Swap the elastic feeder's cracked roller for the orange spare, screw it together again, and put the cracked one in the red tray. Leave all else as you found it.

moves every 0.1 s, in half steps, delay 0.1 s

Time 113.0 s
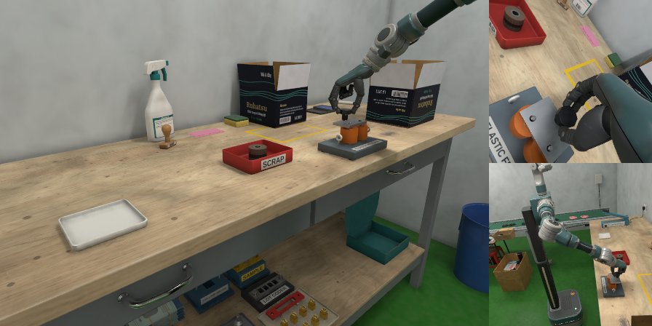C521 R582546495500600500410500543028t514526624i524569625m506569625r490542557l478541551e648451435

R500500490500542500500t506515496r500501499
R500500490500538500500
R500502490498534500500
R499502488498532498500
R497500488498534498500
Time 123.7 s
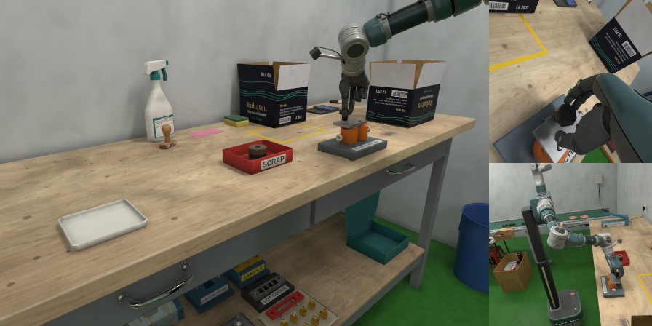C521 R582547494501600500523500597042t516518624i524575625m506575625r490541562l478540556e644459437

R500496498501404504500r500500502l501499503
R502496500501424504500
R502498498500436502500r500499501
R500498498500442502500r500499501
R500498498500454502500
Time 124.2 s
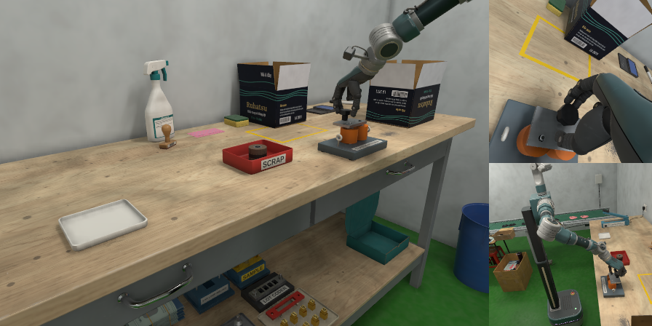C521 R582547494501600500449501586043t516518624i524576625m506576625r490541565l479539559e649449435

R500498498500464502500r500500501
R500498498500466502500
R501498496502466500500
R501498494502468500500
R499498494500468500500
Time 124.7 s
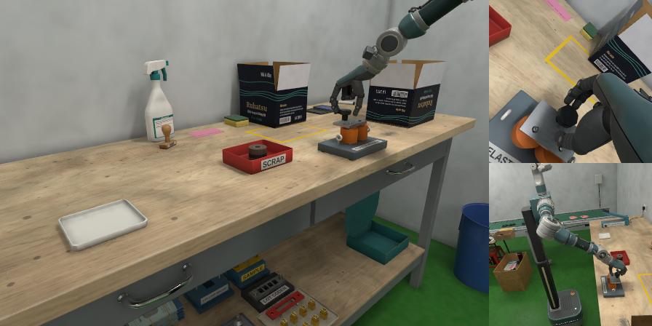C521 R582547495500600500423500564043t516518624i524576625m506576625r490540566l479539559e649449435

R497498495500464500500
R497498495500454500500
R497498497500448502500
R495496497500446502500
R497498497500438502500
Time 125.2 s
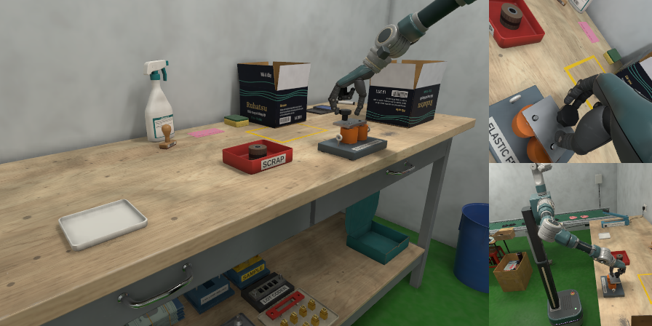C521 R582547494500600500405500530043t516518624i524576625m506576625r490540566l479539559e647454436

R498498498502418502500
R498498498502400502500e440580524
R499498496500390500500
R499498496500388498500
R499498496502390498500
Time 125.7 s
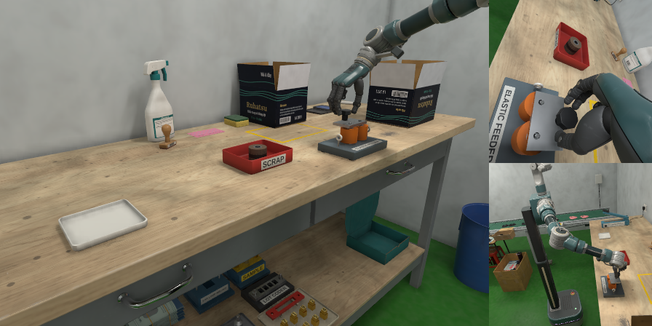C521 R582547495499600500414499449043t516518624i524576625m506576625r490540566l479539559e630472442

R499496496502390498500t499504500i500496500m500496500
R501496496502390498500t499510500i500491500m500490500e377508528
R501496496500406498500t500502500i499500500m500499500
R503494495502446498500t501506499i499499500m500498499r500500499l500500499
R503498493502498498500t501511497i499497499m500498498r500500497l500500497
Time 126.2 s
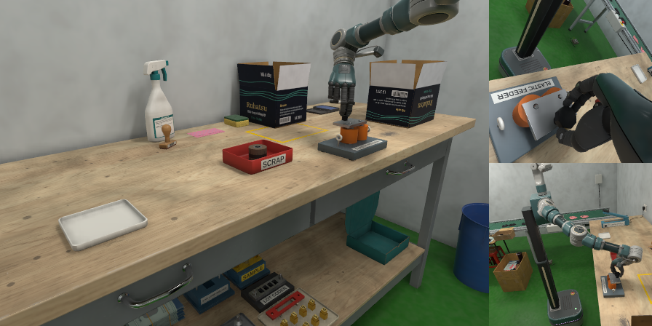C521 R581547495499600499487499401034t515522625i523572625m506570625r490540566l479539559e607475447

R507500494502556498500t501518496i500491499m500492498l501500497
R506500492500596498500r500500497
R506500490500612498500i499493498m500495499r500500497l501501497e607488476
R506500490500616498500t506516496i499493498e615472472
R504500491500616498500r500500497l500500498e611454467
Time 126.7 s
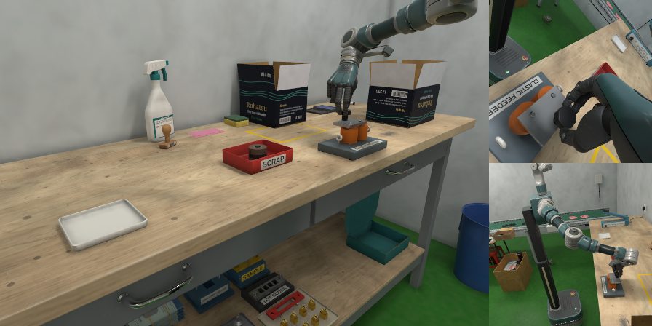C521 R581547495500600500430500429027t511525624i523568625m506567624r490540561l479540555e629472443

R504500491498616500500t509517496i499494499r500501497l500500498e595436468
R504500489498616500500
R504500489500604500500
R501500487500578500500t508515496i499492498m500494498r500501498l500501498
R501502487498556500500
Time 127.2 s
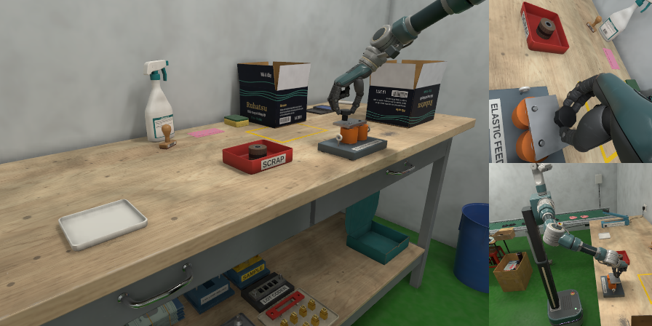C521 R582546496500600501402500519027t512527624i523570625m506568624r490541558l479540553e647454436

R501502487498548498500
R501502487500546498500t508514497i499491498m500493498r499501499l500501499
R499502488500544500500
R499502486500538500500
R497502486498534500500
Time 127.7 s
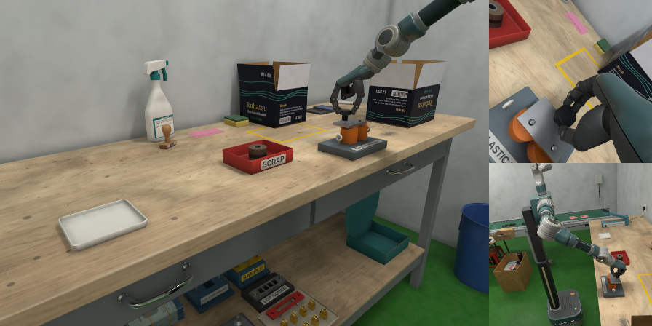C521 R582546496500600501418500557027t515527624i523571625m506568624r490543556l478542551e649449435

R497502486498532498500
R495502487498532498500
R495502487500534500500
R495502487500534500500
R495502487498540500500
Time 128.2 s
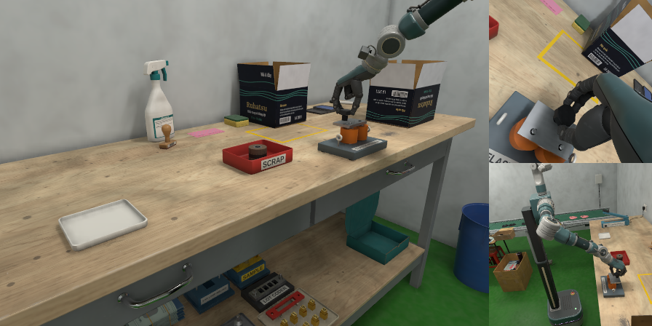C521 R582546496500600501439500579027t516527624i523571625m506568624r490543556l478542551e649449435

R495502487498556500500
R495502489500570500500
R493502489500584500500
R494502491500598500500
R494502493500608500500t503513496i499489498
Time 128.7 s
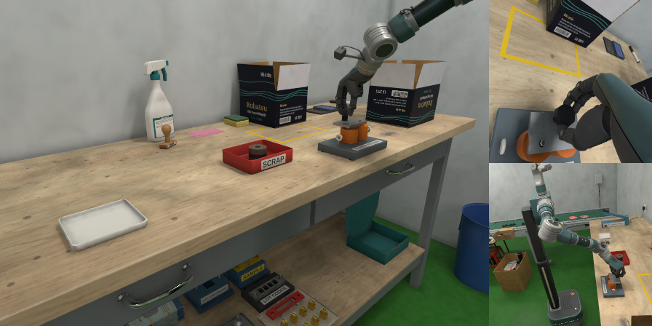C521 R582546495500600500496500600027t517527624i523571625m506567624r490543556l478542551e646457437

R495502495500612500500
R495502497500614500500
R495500497500614498500e422580518
R495500497500614498500t503516496i499492498m500496499
R496500499500614498500
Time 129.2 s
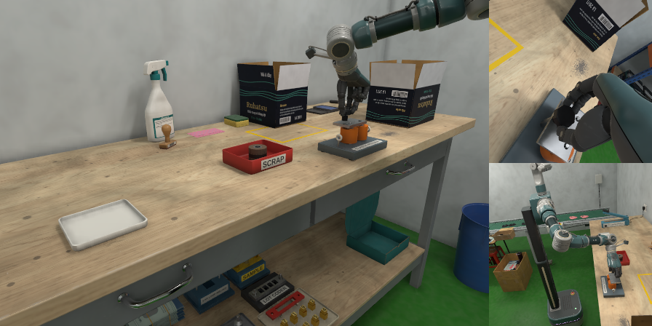C521 R582546494500600500583500555027t516525624i524569625m506566624r490543556l478542551e628478441

R498500498500592500500
R500500498500550500500
R500500498502516500500
hold
hold
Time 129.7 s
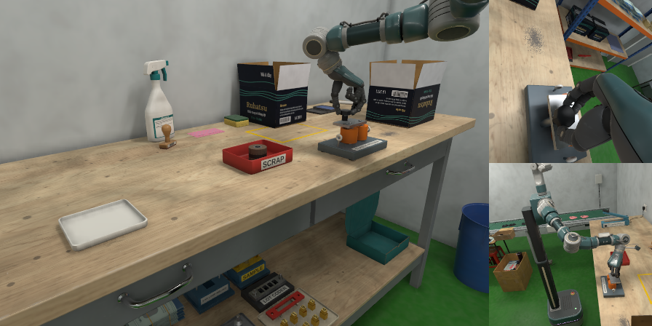C521 R581547494500600500600500506027t515526624i524570625m506566624r490543556l478542551e619484442

Rt502508498i499495499m500497499
R502500500500496500500t500501500i500499500m500499500
R502500500500486500500t500499500i500501500m500501500
R502500498500470500500t500499500i500502500m500502500
R502500498502438502500t500499500i500503500m500503500
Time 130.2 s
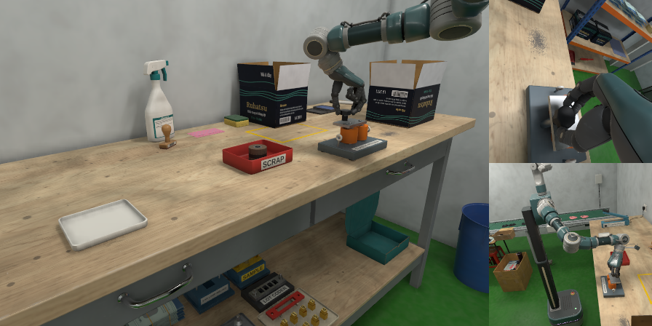C521 R582547494500600499599500517031t515523624i524571625m506568624r490543556l478542551e621483441

R502498498502408502500t500498500i500503500m500503500e569450495
R501498494500394502500t500495500i500504500m500506500r500498502l500499501
R501498494500392502500i500502500r500499504l501498505
R501498496500392502500l500499504
R499498496500390502500m501501501r500499506l500500504
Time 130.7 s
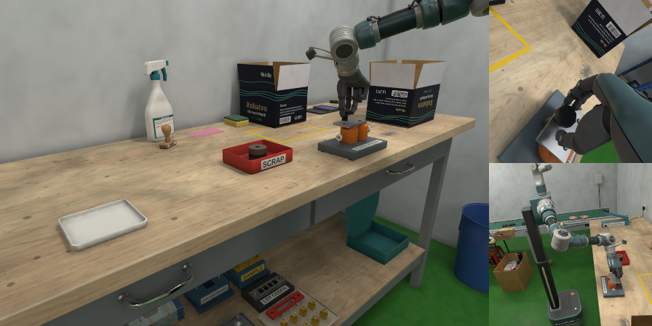C521 R582547495500600500546500589041t515519624i524575625m506575625r490541560l478540554e640467439

R499498496500390502500m501501501l501499504
R499496496500394502500r500499505l501499504
R502496498500410502500r500500502
R502496498500428502500r500500502l500500502
R500498498498436502500
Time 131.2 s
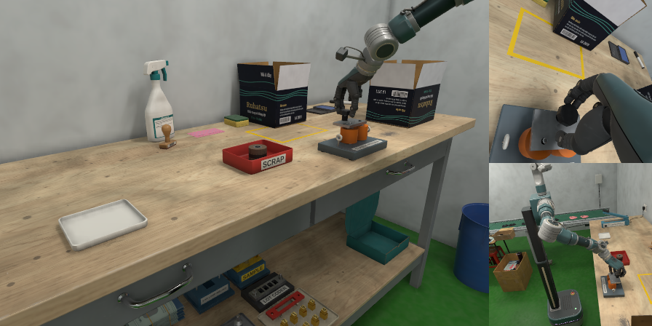C521 R582547494501600500461501592043t515518624i524576625m507576626r490540566l478539559e648451435

R500498498500444502500
R500498498501458504500
R502498498500466502500
R502498498502468500500
R501498496502468500500
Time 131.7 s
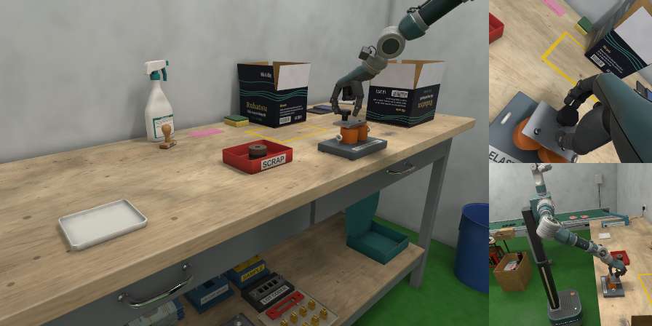C521 R582547495500600500428500570042t515518624i524575625m507576626r490540566l478539560e649449435

R499498496500468500500
R497498495500466500500
R497498495500460500500
R497498495500452502500
R497498495500448502500
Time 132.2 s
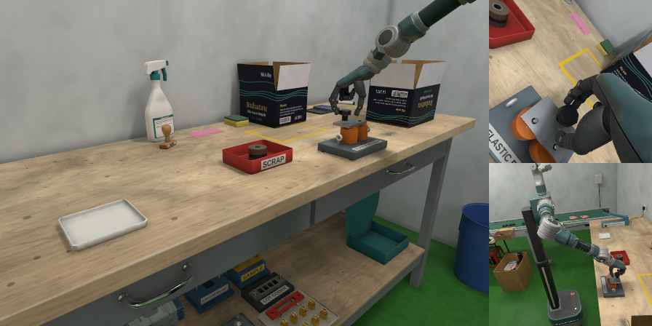C521 R582547495501600500409501541042t515518624i524575625m507576626r490540566l478539560e648452435

R495496497500446502500
R497498497500432502500
R499498496502410502500
R500498498502396500500e432584526
R500498498500390500500
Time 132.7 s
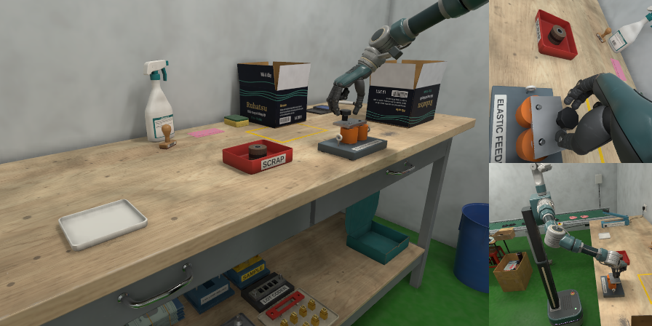C521 R582547495500600501404500472042t515518624i524575625m507576626r490540566l478539560e640466439

R497498497500388500500
R499500494502388498500m500499500
R501498496502390498500t500506500i500494500m500493500
R501496496502390498500t500511500i500489500m500489500
R501494496502418498500t500508499i500497500m500496499r500500499l501500499
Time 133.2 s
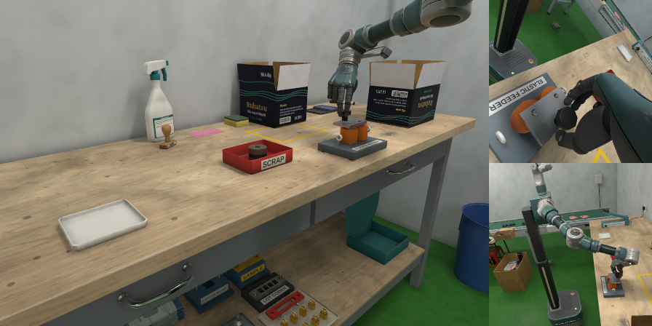C521 R581547495498600500473499404032t515522624i524570625m507569626r490540566l478539560e610477446

R503494495501460496500t501516496i499494498m499494497r500500497l501500497
R505496495501488496500t502526491i498489496m499491495
Rt502526492i498487496m499490496r500500497l501500497
Rt502526491i499486496m500488496r500500497l501501497
hold
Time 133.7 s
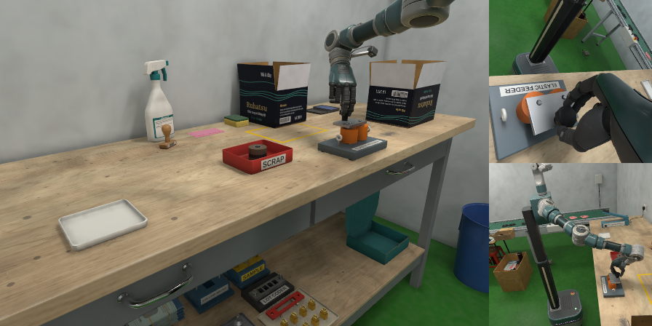C521 R581547495500600500491500400027t515526624i523569625m505567624r490540562l479539556e606477447

Rm500489496r500500497l500500498
R503498493502528500500r500501497l500500498e513496501
R505498493502574500500
R504498491500604500500
R504498491500614500500r500501498l500501498
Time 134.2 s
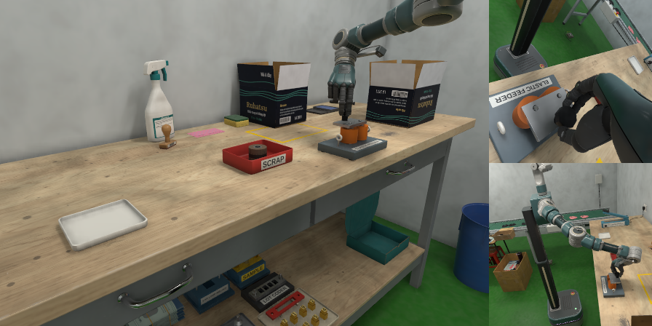C521 R581547495500600500449500414027t513525624i524567625m506567624r490541559l479540553e618476445

R502498491500616500500e614468470
R502498491500616500500t507527491r500501498e607444468
R502498491498616500500e591428469
R502498491498616500500e568418476
R502498491498598500500t508527491r499501499l500501500
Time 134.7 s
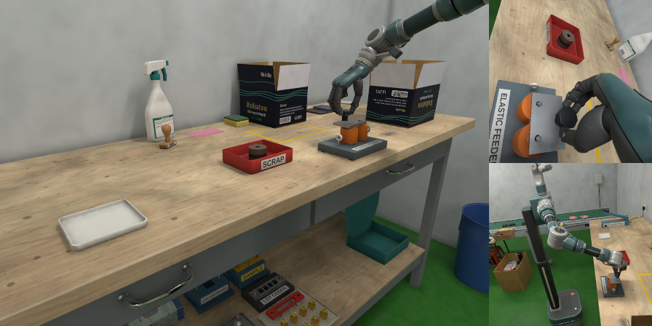C521 R581547495500600500400500500027t512526624i524567625m505567624r490542556l478541551e644460437

R502498491500570500500
R502500491500552500500
R502500489500548500500
R502500489500546498500
R502500489500542498500t507525491i497485496r500501500
